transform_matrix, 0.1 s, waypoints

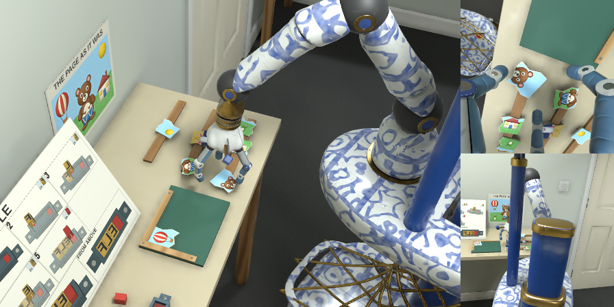R 387 296 62, 1 11 -99, 98 20 3, 92, tips 0 -54 147, 47 27 147, -47 27 146. Camera -217 1093 1164, 41 -56 -72, -78 -63 5
matrix: -0.201 0.979 0.010 0.387 0.974 0.199 0.110 0.296 0.106 0.032 -0.994 0.062; gripper: 0.092; thumb: 0.000 -0.054 0.147; index: 0.047 0.027 0.147; middle: -0.047 0.027 0.146

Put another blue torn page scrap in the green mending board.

matrix: -0.184 0.983 0.006 0.389 0.983 0.184 0.010 0.279 0.009 0.008 -1.000 0.052; middle: -0.046 0.027 0.147
